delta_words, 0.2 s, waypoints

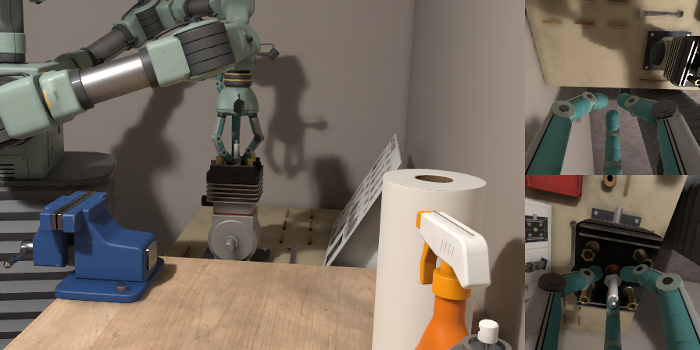R -51 244 1368, 0 100 0, -90 0 43, 28, tips 0 -23 146, 18 9 145, -19 12 146. L -61 144 1580, 0 100 1, 44 1 -90, 14, tips 0 15 146, 13 -8 146, -13 -8 146. Base. Camera 494, 1 21 98, 100 -3 0

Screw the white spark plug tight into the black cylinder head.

R up 12 tipaway 0 open 5t500500500i506506502m500501500 L right 0 open 1t500501500i501500500m500500500 B500500500
